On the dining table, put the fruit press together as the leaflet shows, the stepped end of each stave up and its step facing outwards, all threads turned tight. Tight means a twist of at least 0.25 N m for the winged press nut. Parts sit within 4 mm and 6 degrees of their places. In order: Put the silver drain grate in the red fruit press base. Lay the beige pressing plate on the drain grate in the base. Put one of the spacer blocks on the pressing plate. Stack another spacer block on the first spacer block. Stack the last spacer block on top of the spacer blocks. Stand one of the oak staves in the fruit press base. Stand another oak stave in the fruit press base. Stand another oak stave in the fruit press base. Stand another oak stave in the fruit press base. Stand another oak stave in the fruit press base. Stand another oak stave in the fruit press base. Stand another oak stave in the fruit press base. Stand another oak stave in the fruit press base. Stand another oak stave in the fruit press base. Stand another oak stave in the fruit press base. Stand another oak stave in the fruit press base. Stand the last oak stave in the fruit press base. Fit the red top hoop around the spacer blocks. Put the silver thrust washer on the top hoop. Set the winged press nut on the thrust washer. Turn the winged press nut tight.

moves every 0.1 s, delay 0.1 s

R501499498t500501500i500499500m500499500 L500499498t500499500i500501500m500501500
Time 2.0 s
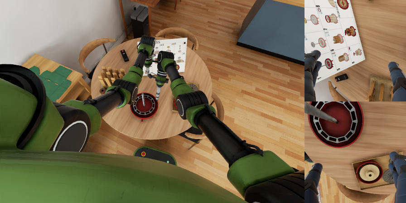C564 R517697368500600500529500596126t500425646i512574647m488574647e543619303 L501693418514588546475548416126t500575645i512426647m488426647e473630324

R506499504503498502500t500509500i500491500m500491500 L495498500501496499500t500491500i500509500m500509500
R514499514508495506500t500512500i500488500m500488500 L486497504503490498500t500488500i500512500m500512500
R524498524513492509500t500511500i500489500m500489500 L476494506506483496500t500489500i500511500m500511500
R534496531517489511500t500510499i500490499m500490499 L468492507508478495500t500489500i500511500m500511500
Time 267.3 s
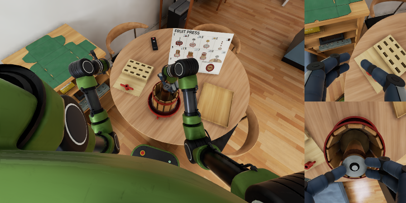C565 R521661347499600499569500428031t500476629i512524631m488524631e549648262 L427654373473582550588500547020t500519646i512481647m488482647e449654267

R500510499
R501507499
hold
R501501498
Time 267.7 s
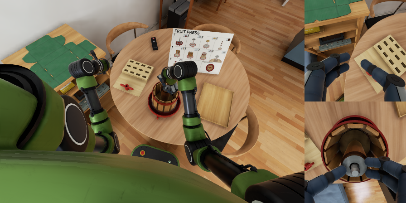C565 R521664347499600499569500428031t500476629i512524631m488524631e549648260 L427654373473582550588500547020t500519646i512481647m488482647e448654267

hold
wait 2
Rt500506498i500495498m500494498 L505508501499498500500t500504500i500496500m500496500
R500498499t500502499i500498499m500498499 L510518502498496499500t500513500i500488500m500488500
R500491499t500499500i500501500m500501500 L517530504497494498500i500488500m500488500
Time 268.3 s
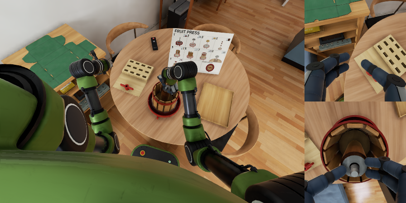C565 R521664347499600499569500428031t500476629i512524631m488524631e549649260 L428657374472583549587500549029t500524646i512478647m488478647e449654266

R500482499t500498500i500502500m500502500 L522537505497493498500
R501474499502498499500t500496500i500504500m500504500 L527544506496491497500
R502472498504496497500t500490503i500510502m500509502 L531550507496490497500
R505474496509491494500i500508502 L533553508496489496500
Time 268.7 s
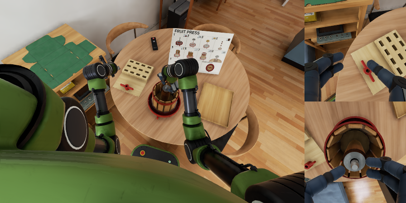C565 R521658347500600501570500429040t500472629i512528631m488528631e549648262 L436671376470586542582500557046t500532646i512469647m488469647e450654263

R509480494513486491500 L534554508496489496500
R515485491517481487500t500497501i500502501 L533552507496490496500
R520488490519479484500 L530550507496490497500
R525491489520477481500 L525545505497492497500
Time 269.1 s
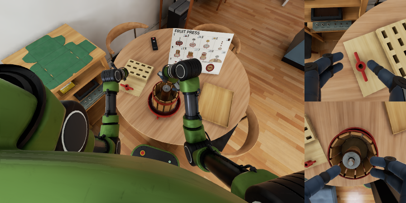C565 R525652345511597519583502444051t500465632i512534633m488534633e549649257 L447689379469589533574500567046t500532646i512469647m488469647e450654263

R527493488519476479500 L519540504498493497500
R529496488517476477500 L511534502499495498500
R530497487516476476500 L505527500
R531498487514476475500 L502517499500499499500
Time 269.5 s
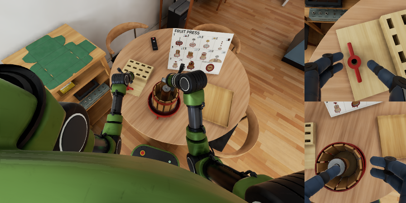C565 R535650342526586544594489468052t500465632i512534633m488534633e552652245 L452702380469590529569500572046t500532646i512469647m488469647e451654265

R532499487513476474500 L501508499
R533499487512477473500 L500502499
R533500487511477473500
R534500487509477472500
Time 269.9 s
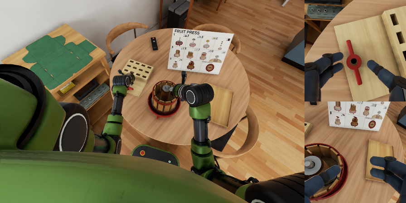C565 R546649339534569564592463490052t500465632i512534633m488534633e555654232 L452704380470591529569500572046t500532646i512469647m488469647e451654265

R535501487507477471500
R536502487506477471500
R537502487505478470500
R538502487504478470500
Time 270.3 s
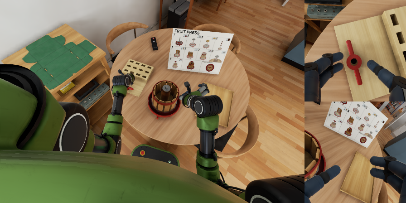C565 R556649336535553577578438507052t500465632i512534633m488534633e557654222 L452704380470591529569500572046t500532646i512469647m488469647e451654265

R538502486502478470500
R539502486500478470500
R540502486499478469500
R541502486498479469500
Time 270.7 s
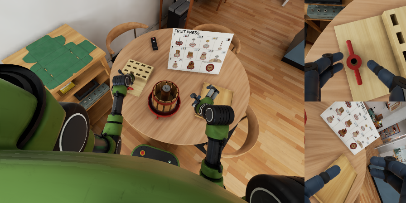C565 R569650332530540587549415522052t500465632i512534633m488534633e555653212 L452704380470591529569500572046t500532646i512469647m488469647e451654265

R542502486496479469500
R542503486495479470500
R542502486493479470500
R542503486492479470500
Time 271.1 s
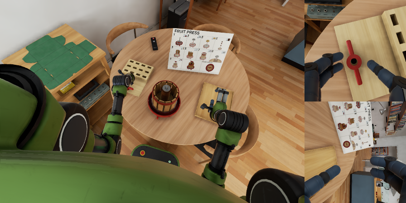C565 R585651327519535592505406534052t500465632i512534633m488534633e549652209 L452704380470591529569500572046t500532646i512469647m488469647e451654265

R542502487491479471500
R541502487489478471500
R540502487488478472500
R539502488486478473500
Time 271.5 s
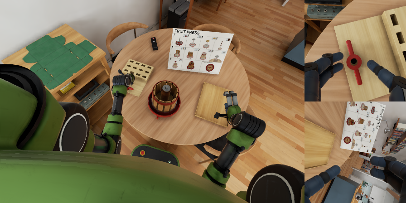C565 R597651324509539592469414540052t500465632i512534633m488534633e547652212 L452704380470591529569500572046t500532646i512469647m488469647e451654265

R538502488486478474500
R537501489485477474500
R536501489484477475500
R535501489482477476500
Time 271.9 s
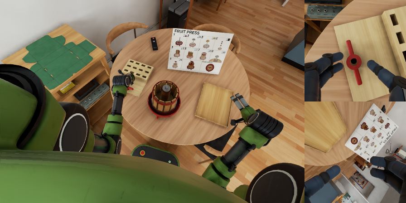C565 R611653319498555584431438539052t500465632i512534633m488534633e551654223 L452704380470591529569500572046t500532646i512469647m488469647e450654265

R534501490482477477500
R533501490481476478500
R533500491480476479500
R532500491479476480500
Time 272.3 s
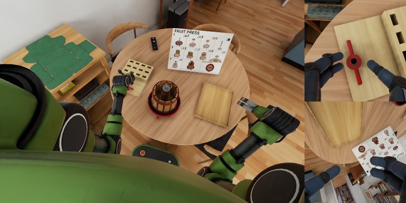C565 R622654316493572569410466527052t500465632i512534633m488534633e558654231 L452704380470591529569500572046t500532646i512469647m488469647e450654265

R531500491479476481500
R530500492479476483500
R528500492479477484500
R525499493481480486500
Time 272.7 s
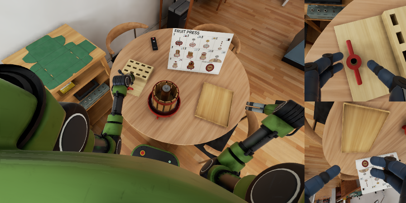C565 R631654313493586550401488508052t500465632i512534633m488534633e565653237 L452704380470591529569500572046t500532646i512469647m488469647e450654265

R520499494484483489500
R512499496489489493500
hold
hold
